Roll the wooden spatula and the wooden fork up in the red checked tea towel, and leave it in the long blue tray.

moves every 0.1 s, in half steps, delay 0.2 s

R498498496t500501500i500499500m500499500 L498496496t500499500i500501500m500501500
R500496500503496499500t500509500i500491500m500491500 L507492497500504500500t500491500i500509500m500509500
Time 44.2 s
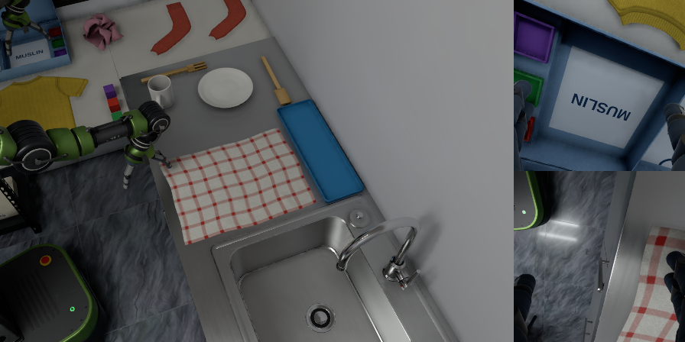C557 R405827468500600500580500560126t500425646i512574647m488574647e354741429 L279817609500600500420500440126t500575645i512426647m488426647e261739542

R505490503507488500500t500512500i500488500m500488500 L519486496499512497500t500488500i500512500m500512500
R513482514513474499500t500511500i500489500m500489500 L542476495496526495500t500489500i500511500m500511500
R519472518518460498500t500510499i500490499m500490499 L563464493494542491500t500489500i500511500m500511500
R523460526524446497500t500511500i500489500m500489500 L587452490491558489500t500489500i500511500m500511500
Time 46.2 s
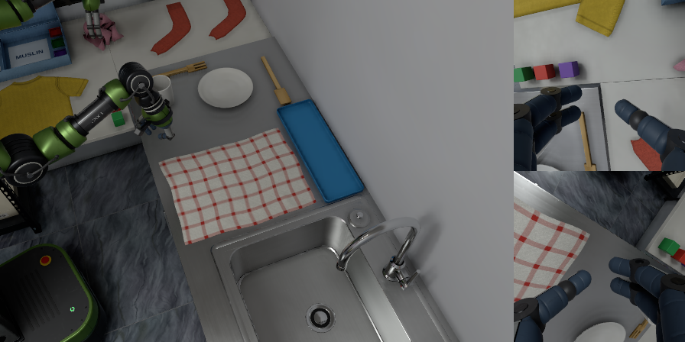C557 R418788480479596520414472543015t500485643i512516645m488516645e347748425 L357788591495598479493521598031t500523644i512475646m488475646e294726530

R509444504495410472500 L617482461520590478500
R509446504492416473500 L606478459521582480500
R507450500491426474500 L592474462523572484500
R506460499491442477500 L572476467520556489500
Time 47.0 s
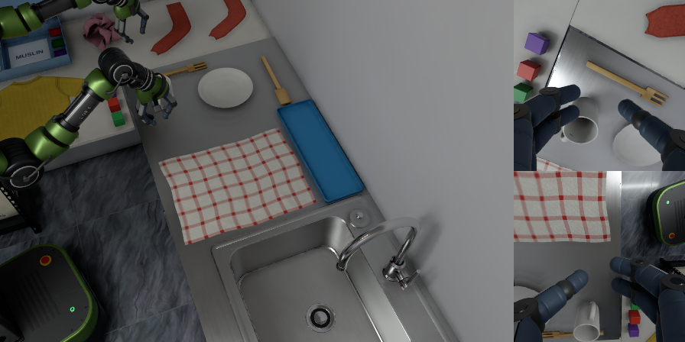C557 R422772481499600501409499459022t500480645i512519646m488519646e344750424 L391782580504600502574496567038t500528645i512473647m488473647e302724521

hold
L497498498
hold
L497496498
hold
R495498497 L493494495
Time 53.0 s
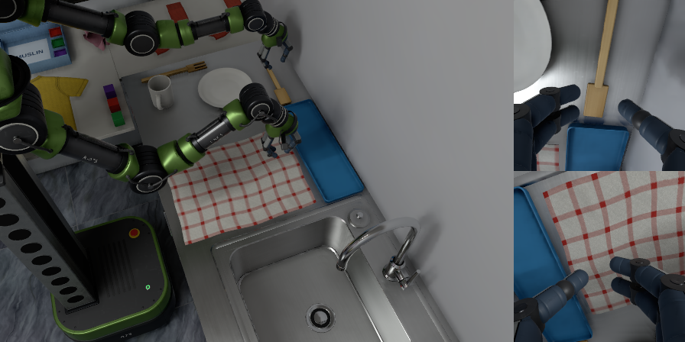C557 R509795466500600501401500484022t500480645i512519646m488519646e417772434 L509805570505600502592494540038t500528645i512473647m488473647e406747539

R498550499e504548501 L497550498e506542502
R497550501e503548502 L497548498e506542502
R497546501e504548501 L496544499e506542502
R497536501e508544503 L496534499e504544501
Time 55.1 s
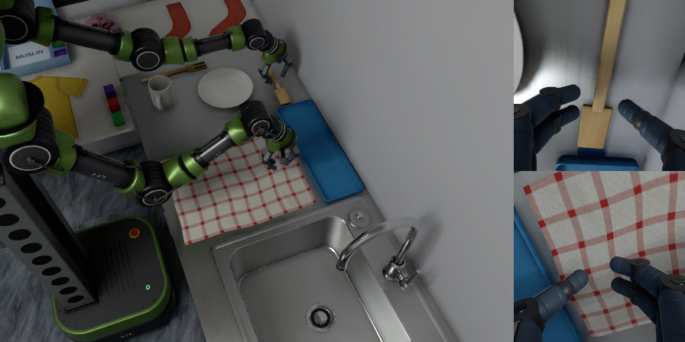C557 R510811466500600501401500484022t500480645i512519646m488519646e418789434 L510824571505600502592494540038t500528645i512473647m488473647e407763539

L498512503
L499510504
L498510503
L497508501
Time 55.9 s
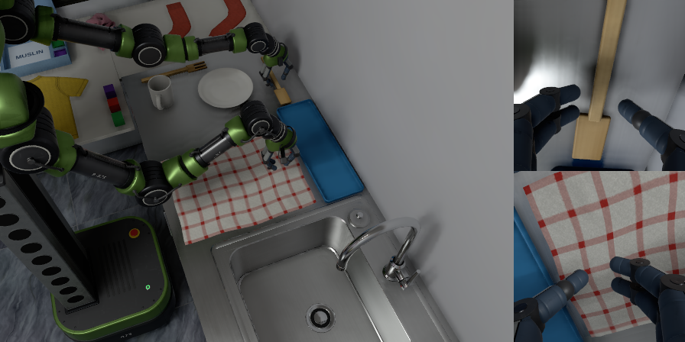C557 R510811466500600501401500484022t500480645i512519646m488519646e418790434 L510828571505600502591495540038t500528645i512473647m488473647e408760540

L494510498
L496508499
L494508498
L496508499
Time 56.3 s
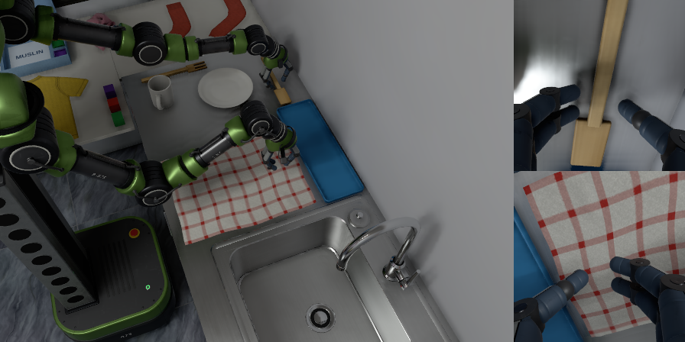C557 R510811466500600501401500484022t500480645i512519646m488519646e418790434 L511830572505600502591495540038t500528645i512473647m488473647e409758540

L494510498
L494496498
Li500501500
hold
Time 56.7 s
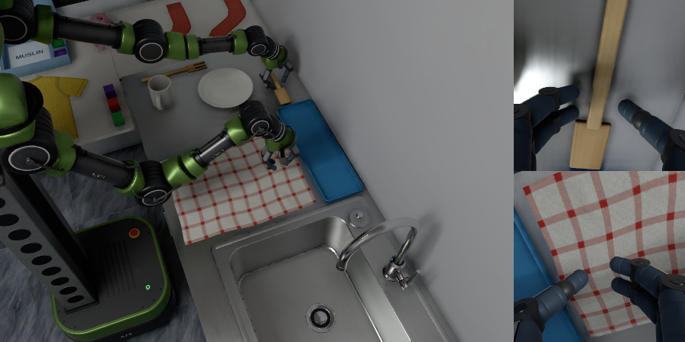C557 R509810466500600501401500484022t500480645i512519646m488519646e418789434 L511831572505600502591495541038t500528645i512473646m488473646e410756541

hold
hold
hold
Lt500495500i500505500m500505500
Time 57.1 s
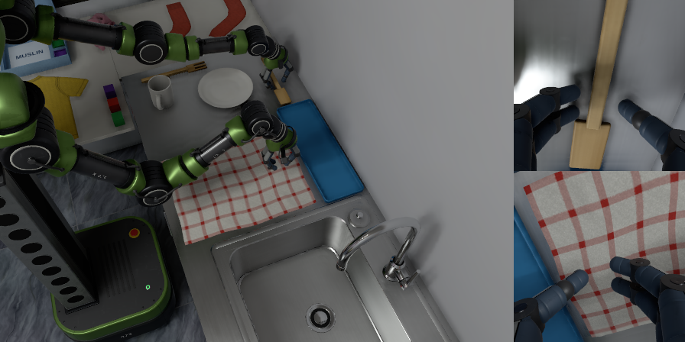C557 R510811466500600501401500484022t500480645i512519646m488519646e418789434 L511831572505600502591495540038t500528645i512473647m488473647e410757541

hold
Lt500495500i500505500m500505500
Lt500495500i500505500m500505500
Lt500495500i500505500m500505500
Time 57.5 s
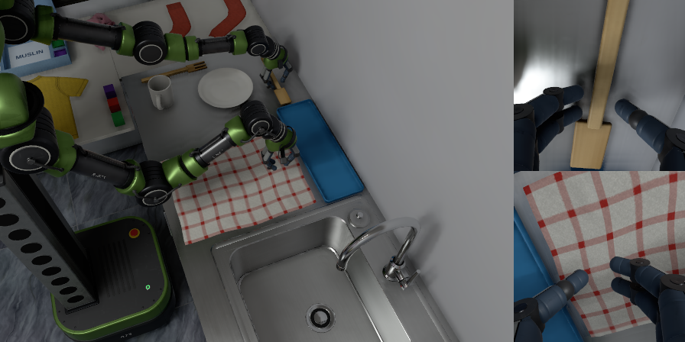C557 R510811466500600501401500484022t500480645i512519646m488519646e418790434 L511831572505600502591495540029t500523645i512477647m488477647e410757541

Lt500495500i500505500m500505500
Lt500495500i500505500m500505500
Lt500495500i500505500m500505500
Lt500495500i500505500m500506500
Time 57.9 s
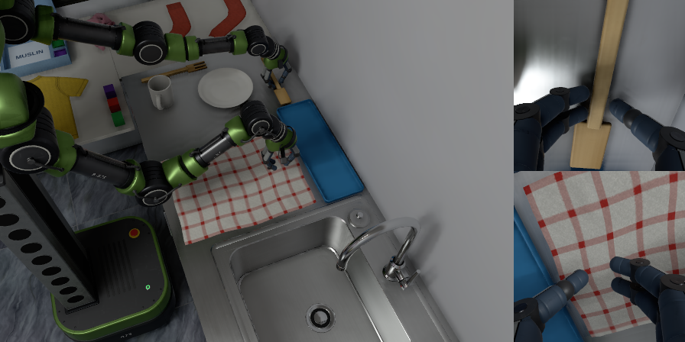C557 R510811466500600501401500484022t500480645i512519646m488519646e418789434 L511831572505600502591495540019t500518645i512482647m488482647e410757541

Lt500500499i500505500m500501500
Lt500493497i500505498m500506498
Lt500483492i500511495m500513494
Lt500475487i500517491m500519491
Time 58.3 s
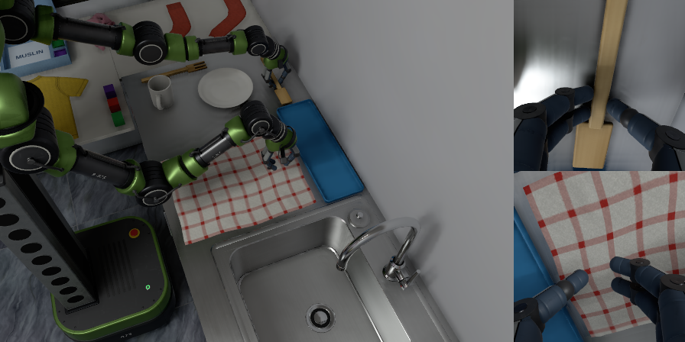C557 R510811466500600501401500484022t500480645i512519646m488519646e418789434 L511831572505600502591495540014t500516646i512486647m488485647e410757541

Li500518491m500519491
L494494498
L495486497t500478489
L491474492
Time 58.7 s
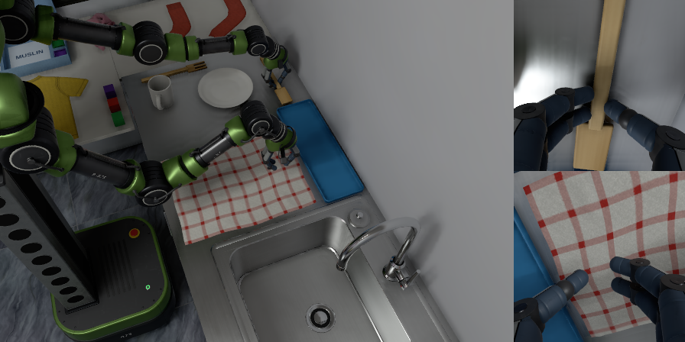C557 R510811466500600501401500484022t500480645i512519646m488519646e418790434 L511831572505600502591495540010t500513644i512487646m488486646e410757541

L483458479
L470450460500502500500
L455454435
L443464414499504502500
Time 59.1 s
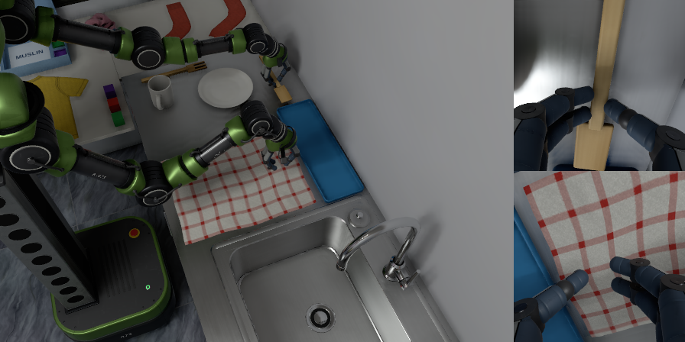C557 R510811466500600501401500484022t500480645i512519646m488519646e418790434 L509827570505600502591495541010t500513644i512487646m488486646e407762539

L436480400499504502500
L432490395499504502500
L431498392501504503500
L431500392501504503500
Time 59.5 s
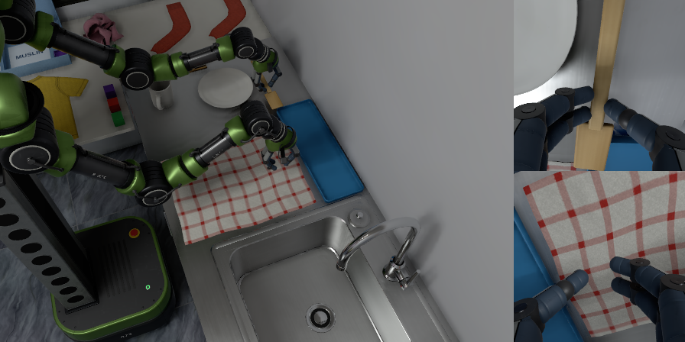C557 R509811466500600501401500484022t500480645i512519646m488519646e418789434 L500821555505600502592495539010t500513644i512487646m488486646e398776532

L431500392498506503500
L433500393
L434500399498504503500
L442502409501504503500
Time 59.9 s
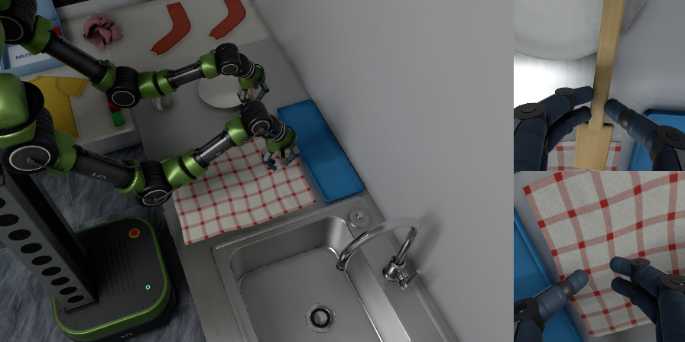C557 R510811466500600501401500484022t500480645i512519646m488519646e418789434 L488821536504600501593496536010t500513644i512487646m488486646e387787524

L456502431
L470502455
L484500477
hold
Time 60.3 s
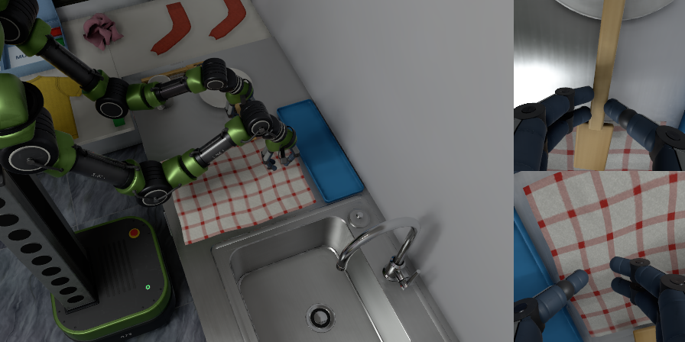C557 R509811466500600501401500484022t500480645i512519646m488519646e418789434 L479821522503600501594497534010t500513644i512487646m488486646e379793517

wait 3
Lt500479490i500519491m500520491
L499500502
hold
hold
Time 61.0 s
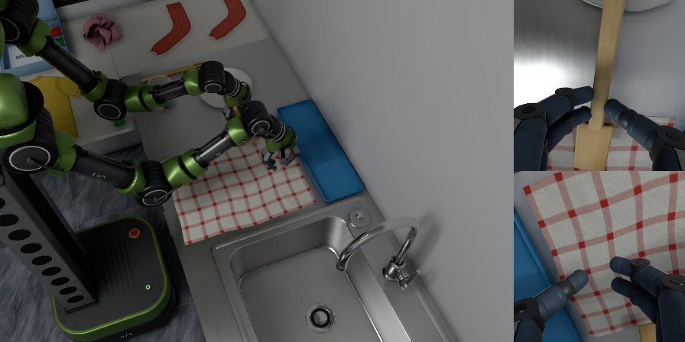C557 R510811466500600501401500484022t500480645i512519646m488519646e418789434 L478822520503600501594497534010t500513644i512487646m488486646e378794516

L499498502
hold
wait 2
B500495500
B500484500
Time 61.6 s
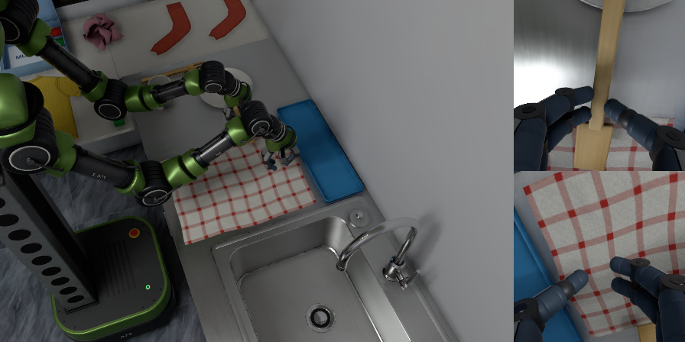C557 R510811466500600501401500484022t500480645i512519646m488519646e418789434 L478822520503600501594497534010t500513644i512487646m488486646e378794516

B500471500
B500459499
B500449499
B500442499
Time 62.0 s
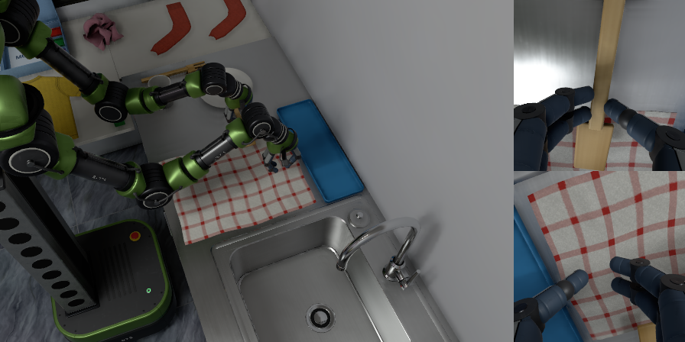C557 R512810460500600500401500484022t500480645i512519646m488519646e421789424 L480822514503600500594497534010t500513644i512487646m488486646e381794506

B500439499
B500439499
B500443499
B500450499
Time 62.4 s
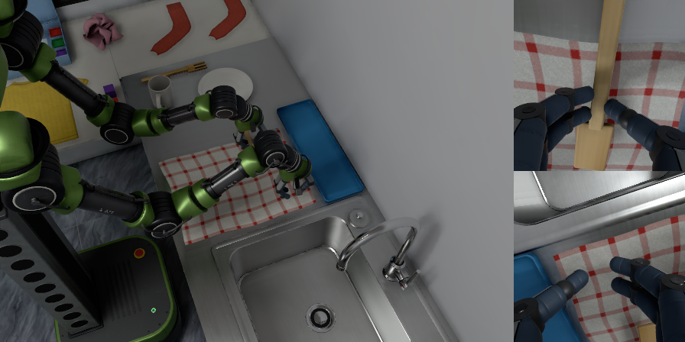C557 R520811438500600501401500484022t500480645i512519646m488519646e428789406 L488822491503600501594497534010t500513644i512487646m488486646e388794489

B500459499
B500470499
B500483500
hold
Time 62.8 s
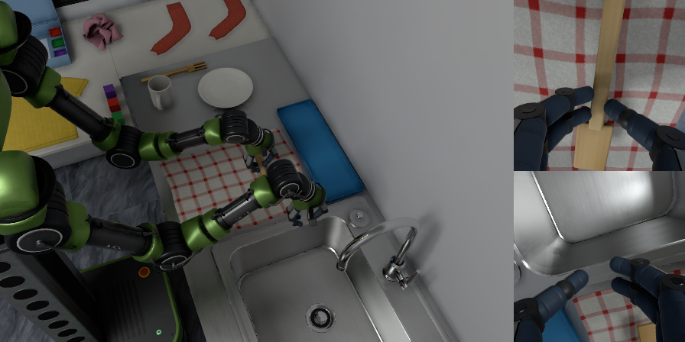C557 R527811416500600501401500484022t500480645i512519646m488519646e435789386 L496822470503600501594497533010t500513644i512487646m488486646e395794468

hold
hold
Lt500480491i500520490m500520490
hold
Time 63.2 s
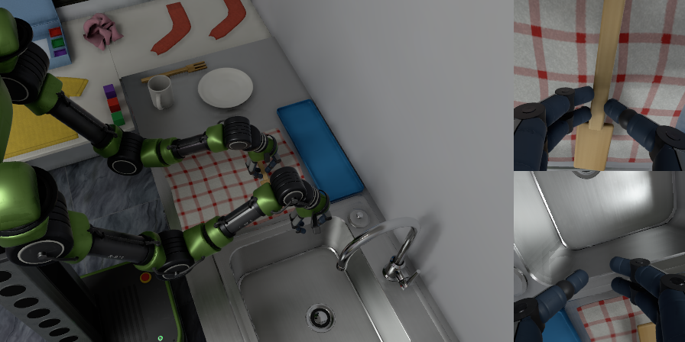C557 R528811413500600501401500484022t500480645i512519646m488519646e436789382 L497822467503600501594497533010t500513644i512487646m488486646e396794464

hold
hold
hold
hold
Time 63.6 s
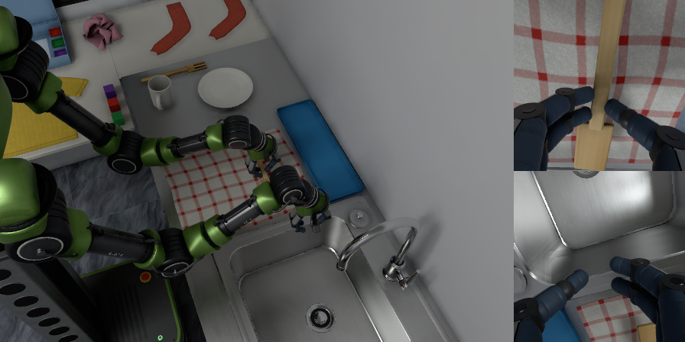C557 R528811413500600501401500484022t500480645i512519646m488519646e436789382 L497822467503600501594497533010t500514644i512487646m488486646e397794464

L497506501
L498514496
L500528493
L501536491
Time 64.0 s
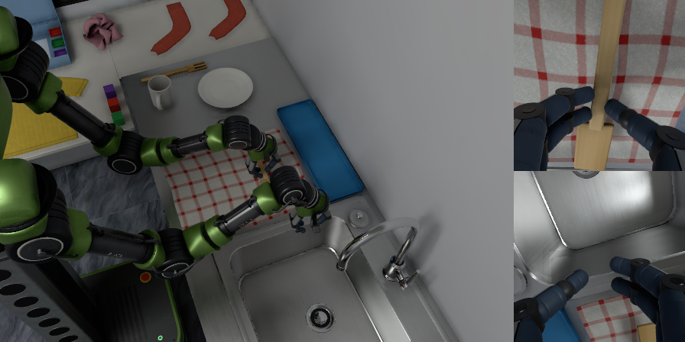C557 R528811413500600501401500484022t500480645i512519646m488519646e436789382 L497822467503600501594497533010t500514644i512487646m488486646e397794464

L499536494
L499530497
L497520501
L498512499t500484494i500515494m500515494
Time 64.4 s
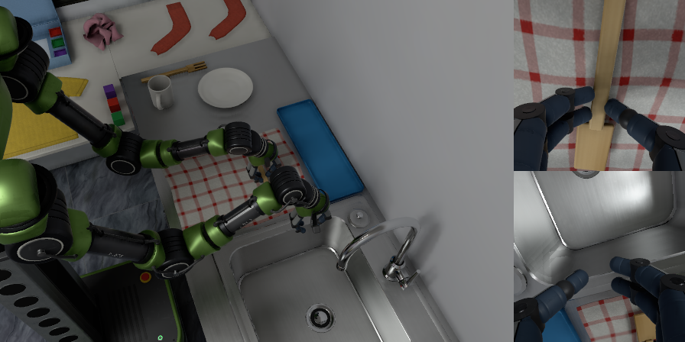C557 R528811413500600501401500484022t500480645i512519646m488519646e436789382 L498828466503600501594497533010t500514644i512487646m488486646e396794464

Lt500494498i500505498m500505498
Lt500501500i500499500m500499500
L497498501t500502500i500498500m500498500
Lt500503500i500497500m500497500
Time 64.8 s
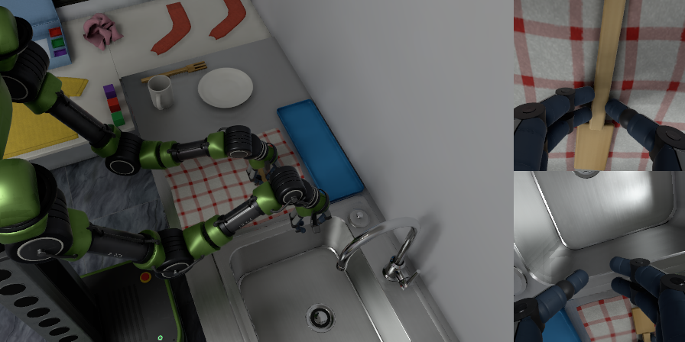C557 R528811413500600501401500484022t500480645i512519646m488519646e436789382 L498831466503600501594497533011t500514645i512487646m488486646e395795464

Lt500503500i500496500m500496500
Lt500507500i500493500m500494500
hold
Lm500496500
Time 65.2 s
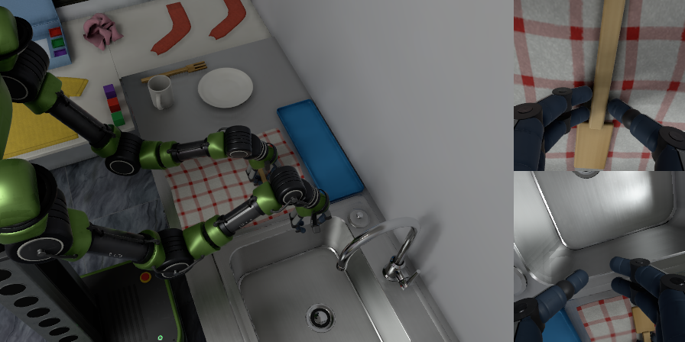C557 R528811413500600501401500484022t500480645i512519646m488519646e436789382 L498831466503600501594497533018t500518645i512484646m488483646e395795464

hold
Li500499500
hold
L497494501t500501500i500498500m500499500
L497488501
L496478502
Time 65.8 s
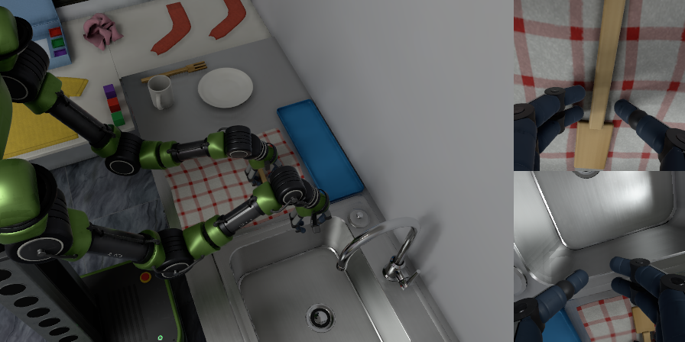C557 R528811413500600501401500484022t500480645i512519646m488519646e436789382 L498831466503600501594497533030t500524645i512478646m488477646e395795464

L487470515500496500500
L477464533500488500500
L458470561499478502500
L442480584499470502500
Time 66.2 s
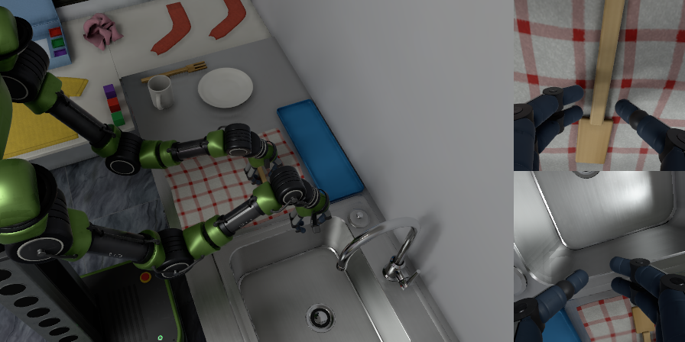C557 R528811413500600501401500484022t500480645i512519646m488519646e436789382 L497828466503600501594497534032t500525645i512476646m488476647e395795464

L430490602499464502500
L426496611500460500500
L424498613500458500500
L423498615500458500500
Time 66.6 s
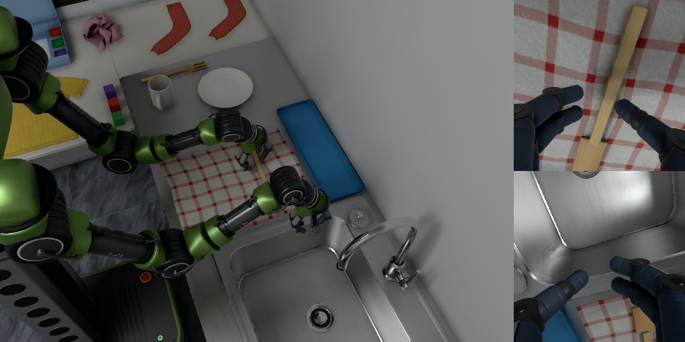C557 R528811413500600501401500484022t500480645i512519646m488519646e436789382 L489824479502600501588498548032t500525645i512476646m488476647e390797468

L423498615501458503500
L424498613501458503500
L424496613501460503500
L424490610500460500500
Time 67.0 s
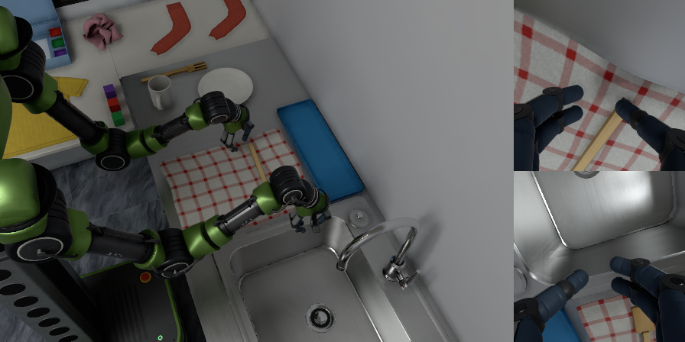C557 R528811413500600501401500484022t500480645i512519646m488519646e436789382 L476824499502600501573498569032t500525645i512476646m488476647e383800472

L425482609500460500500
L426474607502460501500
L428474608502460501500
L427480610501460503500
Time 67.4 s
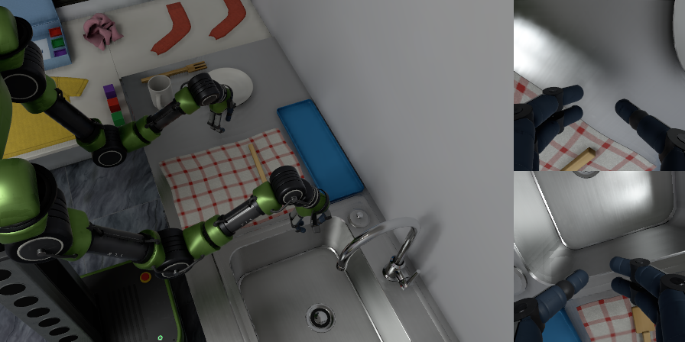C557 R528811413500600501401500484022t500480645i512519646m488519646e436789382 L463822519501600500554499584032t500525645i512476646m488476647e378802477

L426488611499460502500
L424494613499460502500
L424498613500460500500
L423500612502460501500
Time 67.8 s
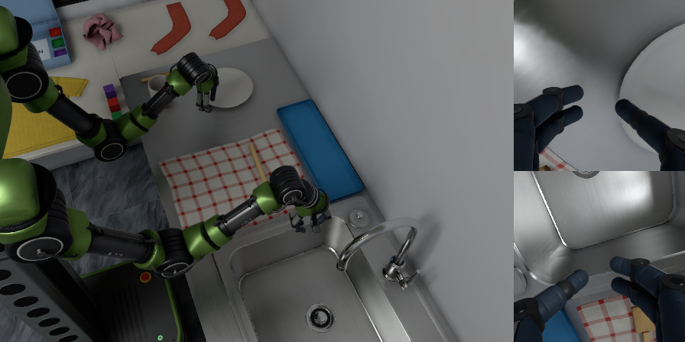C557 R528811413500600501401500484022t500480645i512519646m488519646e436789382 L450819538501600500532500595032t500525645i512476646m488476647e377801482

L424506610502460501500
L425512609502460501500
L428522608500460500500
L429526607500460500500
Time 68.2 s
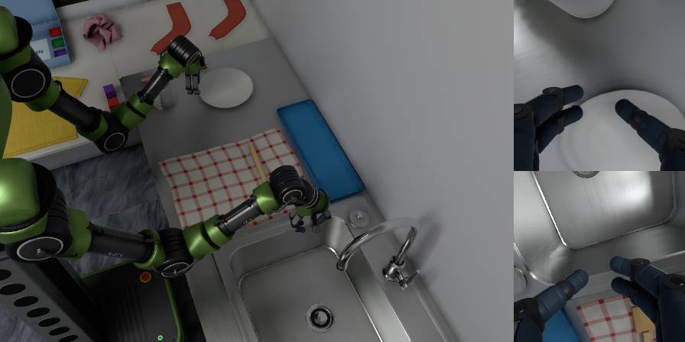C557 R528811413500600501401500484022t500480645i512519646m488519646e436789382 L437819558500600500508500600032t500525645i512476646m488476647e376800490

L430528602500462500500
L434524595502464501500
L447518577502472501500
L461512556502480501500
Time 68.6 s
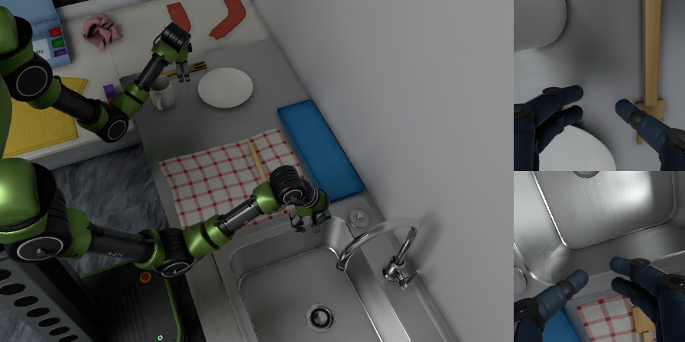C557 R528811413500600501401500484022t500480645i512519646m488519646e436789382 L425824577500600499484501599032t500525645i512476646m488476647e375797498

L478506529
L490502510
hold
hold
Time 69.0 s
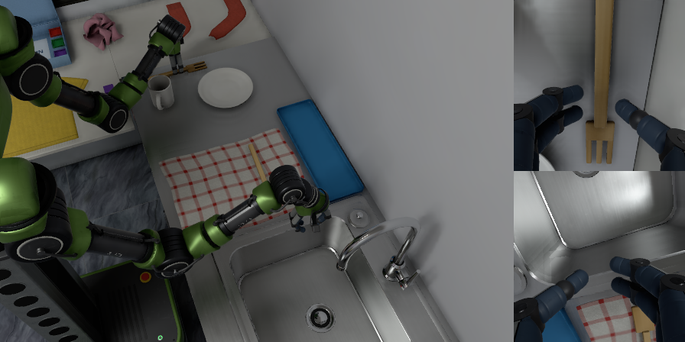C557 R528811413500600500401500484022t500480645i512519646m488519646e436789382 L418827588500600499470501596032t500525645i512476646m488476647e375795504

hold
L499498497500498500500
hold
L498498496500496500500
L498502496501494498500
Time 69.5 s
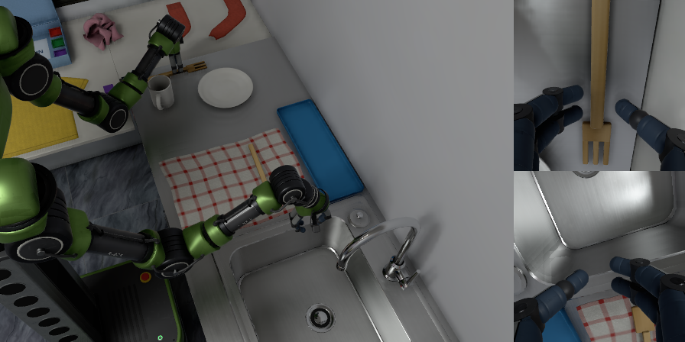C557 R528811413500600500401500484022t500480645i512519646m488519646e436789382 L417827589500600500470500595032t500525645i512476646m488476647e375795504

L497508493501492498500
L497518493500492500500
L496520495502494501500
L498518499
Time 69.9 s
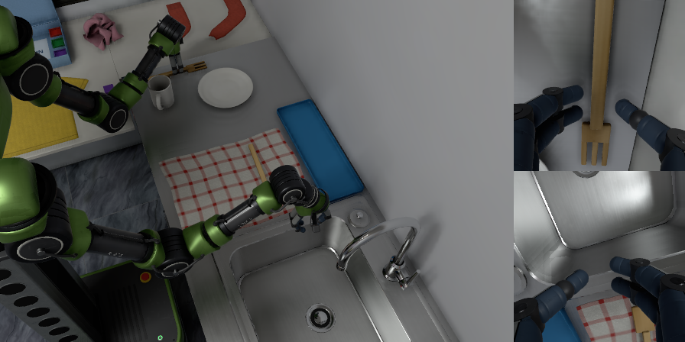C557 R528811413500600500401500484022t500480645i512519646m488519646e436789382 L417828588501600500467500594032t500525645i512476646m488476647e375795504

L498512499
L499506497
hold
hold
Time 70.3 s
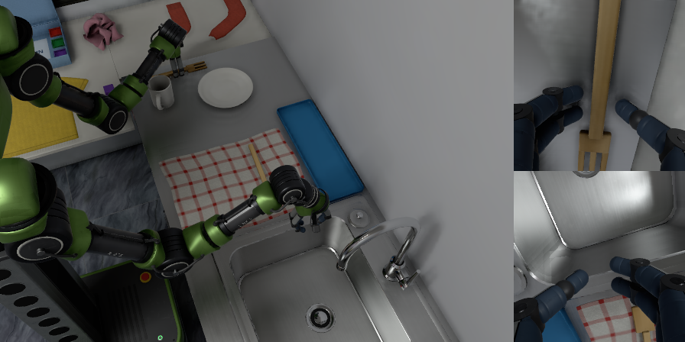C557 R528811413500600500401500484022t500480645i512519646m488519646e436789382 L417831588500600500464500593032t500525645i512476646m488476647e375795503

Lt500496500i500504500m500504500
hold
Lt500496500m500504500
Lt500496500i500504500m500504500
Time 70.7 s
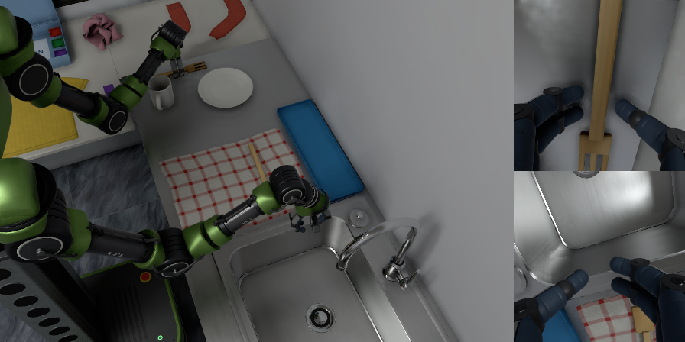C557 R528811413500600501401500484022t500480645i512519646m488519646e436789382 L417831588500600500464500593028t500523645i512477646m488478646e374796503

Lt500496500i500504500m500504500
Lt500496500i500504500m500504500
Lt500496500i500504500m500504500
Lt500496500i500504500m500504500
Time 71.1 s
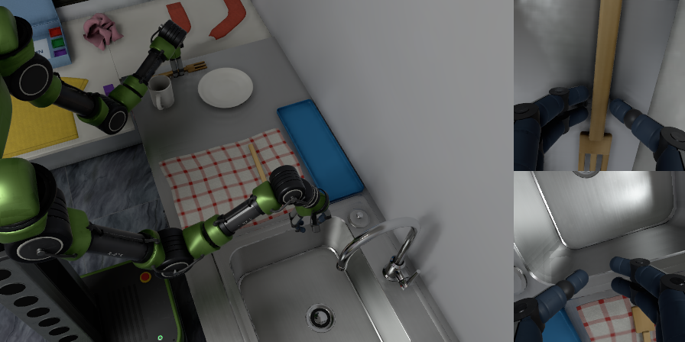C557 R528811413500600500401500484022t500480645i512519646m488519646e436789382 L417831588500600500464500593019t500518645i512482646m488482646e374796503

Lt500496500i500504500m500504500
Lt500501500i500504500m500499500
Lt500492497i500506498m500506498
Lt500483492i500512495m500513495
Lt500475487i500517492m500519492
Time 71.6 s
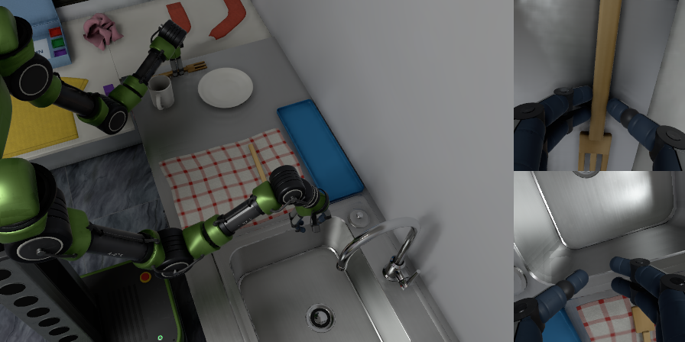C557 R528811413500600501401500484022t500480645i512519646m488519646e436789382 L417831588500600501464499593014t500516646i512485647m488485647e374796503

Lt500477488i500517492
L498494499i500518492m500519492
L498484499
L499462497
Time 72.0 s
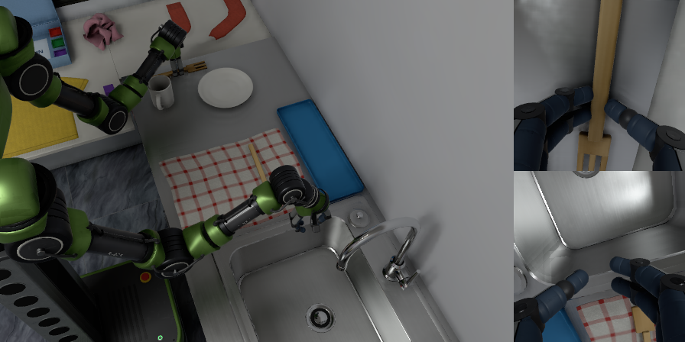C557 R528811413500600500401500484022t500480645i512519646m488519646e436789382 L417832588500600500464500593010t500513644i512486646m488486646e374796503

L501436496
L507414486500504500500
L518400471500510500500
L530400450500518500500
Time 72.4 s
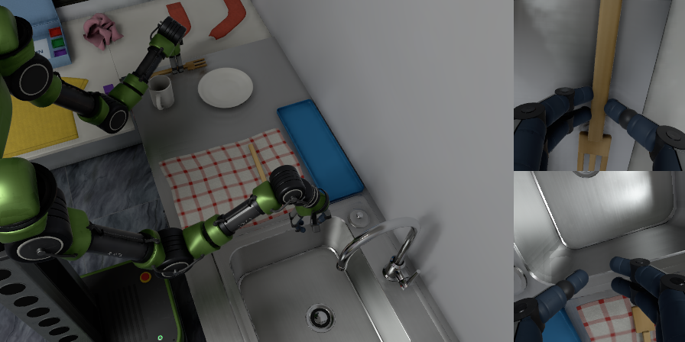C557 R528811413500600500401500484022t500480645i512519646m488519646e436789382 L417825588500600500464500593010t500513644i512486646m488486646e376795504

L543406430500526500500
L553422415500532500500
L561440404499536502500
L566460397497540501500
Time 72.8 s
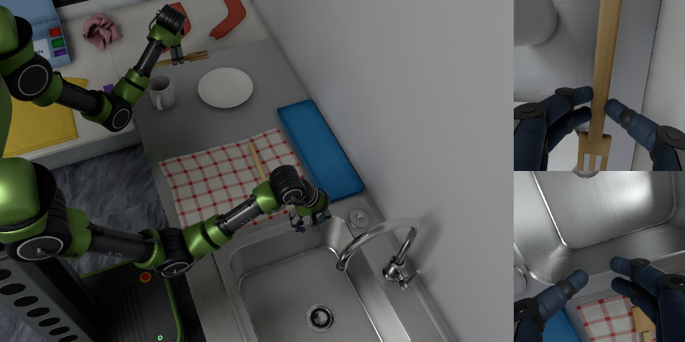C557 R528811413500600500401500484022t500480645i512519646m488519646e436789382 L422810581500600501473499596010t500513644i512486646m488486646e378794504

L571478391498542499500
L573490387498542499500
L574496386500542500500
L574498389500544500500
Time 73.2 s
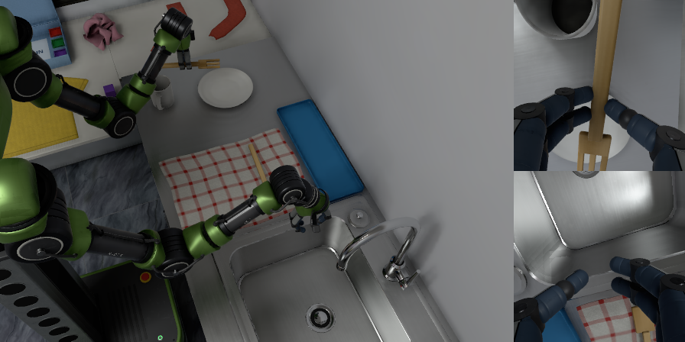C557 R528811413500600500401500484022t500480645i512519646m488519646e436789382 L433802564500600500496500600010t500513644i512486646m488486646e382795498

L573500387500544500500
L573504387498544499500t500479490i500519491m500519491
L572508389498542499500
L568524394498540499500
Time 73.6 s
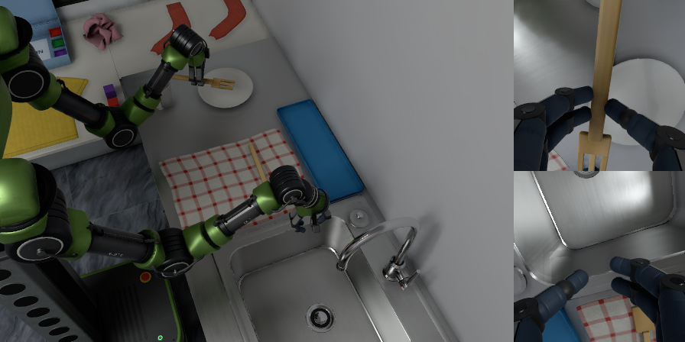C557 R528811413500600500401500484022t500480645i512519646m488519646e436789382 L447802545500600501522499598010t500513644i512486646m488486646e384797489

L564544401498538499500
L562560407500536500500
L561570408498536499500
L562570407498536499500
